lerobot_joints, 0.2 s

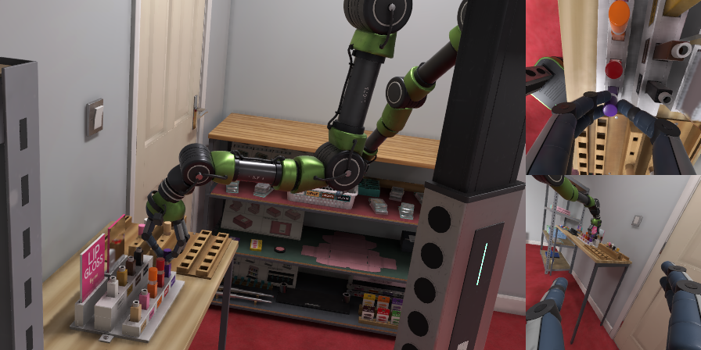R joints 11 40 2 40 -107 -84, 469 -91 113, -3 100 2, 90 2 43, 126, tips 0 -75 146, 12 74 147, -12 74 147. L joints 69 0 96 17 -63 151, 260 622 85, -4 -3 -100, 73 68 -5, 10, tips 0 13 144, 12 -12 146, -12 -15 146. Torso joints 799. Base. Camera -835 1248 705, 74 -60 -31, -61 -79 10
{"right_j1.pos": 11.4, "right_j2.pos": 39.9, "right_j3.pos": 1.6, "right_j4.pos": 40.2, "right_j5.pos": -107.0, "right_j6.pos": -84.2, "right_grip.pos": 100, "right_thumb_x.pos": 0.0, "right_thumb_y.pos": -74.9, "right_thumb_z.pos": 145.6, "right_index_x.pos": 11.5, "right_index_y.pos": 73.7, "right_index_z.pos": 146.7, "right_middle_x.pos": -11.5, "right_middle_y.pos": 73.7, "right_middle_z.pos": 146.7, "left_j1.pos": 69.4, "left_j2.pos": 0.3, "left_j3.pos": 96.3, "left_j4.pos": 17.1, "left_j5.pos": -63.2, "left_j6.pos": 150.6, "left_grip.pos": 8, "left_thumb_x.pos": 0.0, "left_thumb_y.pos": 13.4, "left_thumb_z.pos": 143.5, "left_index_x.pos": 11.5, "left_index_y.pos": -11.5, "left_index_z.pos": 145.9, "left_middle_x.pos": -11.5, "left_middle_y.pos": -15.2, "left_middle_z.pos": 145.7, "t1.pos": 799.0, "forward.pos": 0.0, "left.pos": 0.0, "turn_left.pos": 0.0}

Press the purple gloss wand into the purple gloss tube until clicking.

{"right_j1.pos": 11.4, "right_j2.pos": 40.1, "right_j3.pos": 1.0, "right_j4.pos": 40.1, "right_j5.pos": -106.8, "right_j6.pos": -84.5, "right_grip.pos": 100, "right_thumb_x.pos": 0.0, "right_thumb_y.pos": -74.8, "right_thumb_z.pos": 145.6, "right_index_x.pos": 11.5, "right_index_y.pos": 73.6, "right_index_z.pos": 146.8, "right_middle_x.pos": -11.5, "right_middle_y.pos": 73.6, "right_middle_z.pos": 146.8, "left_j1.pos": 69.3, "left_j2.pos": 0.1, "left_j3.pos": 98.3, "left_j4.pos": 16.8, "left_j5.pos": -65.0, "left_j6.pos": 151.3, "left_grip.pos": 12, "left_thumb_x.pos": 0.0, "left_thumb_y.pos": 16.4, "left_thumb_z.pos": 143.5, "left_index_x.pos": 11.5, "left_index_y.pos": -15.5, "left_index_z.pos": 146.0, "left_middle_x.pos": -11.5, "left_middle_y.pos": -18.2, "left_middle_z.pos": 145.7, "t1.pos": 799.3, "forward.pos": 0.0, "left.pos": 0.1, "turn_left.pos": 0.0}
